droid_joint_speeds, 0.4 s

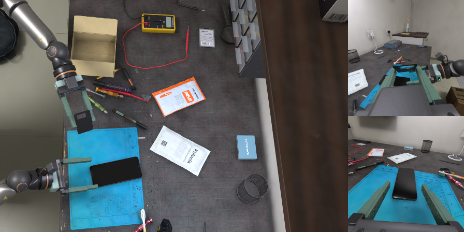R joints 38 48 -42 98 24 -36 -142, 643 -256 57, 91 20 -36, 21 -98 0, 80. L joints 84 14 -84 65 -45 23 132, 618 -128 194, 36 -91 -21, -92 -38 10, 49. Torso joints 199. Camera 652 -666 1574, 16 37 -91, 99 -5 16

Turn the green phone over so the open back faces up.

[0.00, -0.05, -0.03, -0.09, -0.05, 0.06, 0.00, 0.00, 0.00, 0.00, 0.00, 0.00, 0.00, 0.00, 0.00, 0.42, 0.000]
